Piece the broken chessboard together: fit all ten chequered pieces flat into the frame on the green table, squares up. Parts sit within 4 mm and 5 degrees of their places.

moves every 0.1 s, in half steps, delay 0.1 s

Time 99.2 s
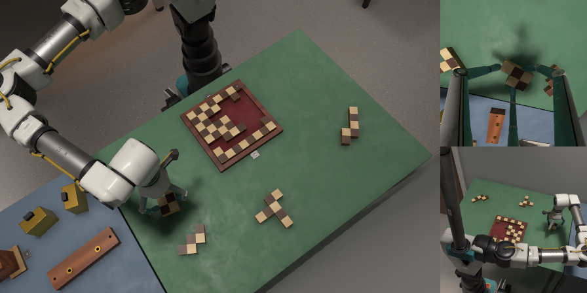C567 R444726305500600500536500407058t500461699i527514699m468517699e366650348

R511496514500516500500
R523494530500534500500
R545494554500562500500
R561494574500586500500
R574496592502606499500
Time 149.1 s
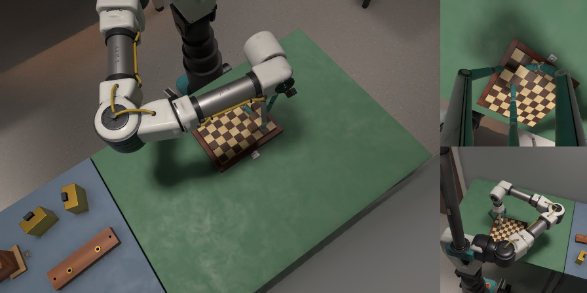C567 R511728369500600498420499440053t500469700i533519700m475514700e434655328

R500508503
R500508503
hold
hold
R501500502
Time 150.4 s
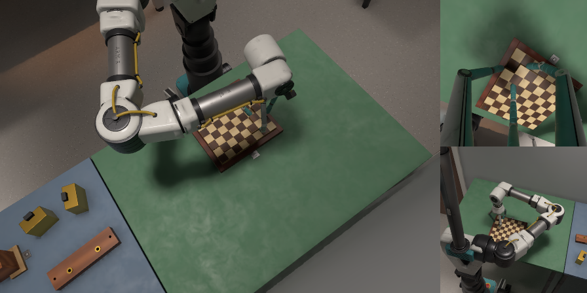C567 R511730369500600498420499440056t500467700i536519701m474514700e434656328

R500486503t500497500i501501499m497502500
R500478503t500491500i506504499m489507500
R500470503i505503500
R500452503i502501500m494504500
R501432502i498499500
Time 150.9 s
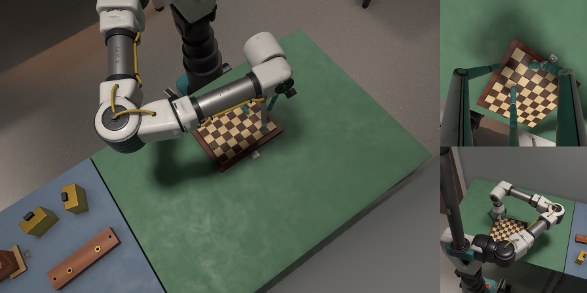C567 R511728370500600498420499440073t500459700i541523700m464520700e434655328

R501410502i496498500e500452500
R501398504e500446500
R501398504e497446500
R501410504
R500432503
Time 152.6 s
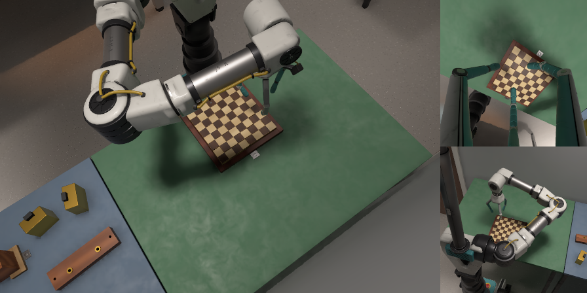C567 R511702369500600498420499440072t500458700i537521700m463521700e435642328

done
